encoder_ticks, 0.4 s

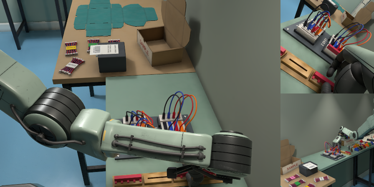R joints 22 48 50 36 -108 -103, 685 -124 21, 1 -1 -100, 1 100 -1, 7, tips 22 38 129, 24 75 130, 8 53 89, -13 48 80. Torso joints 557. Base. Camera 516 -525 633, 8 77 -64, 100 -9 1
2293,2589,2614,2457,819,873,7,22,38,129,24,75,130,8,53,89,-13,48,80,557,0,0,2048

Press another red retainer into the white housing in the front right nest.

2293,2588,2616,2457,818,874,0,22,43,129,24,70,131,8,53,89,-13,49,79,557,0,0,2048
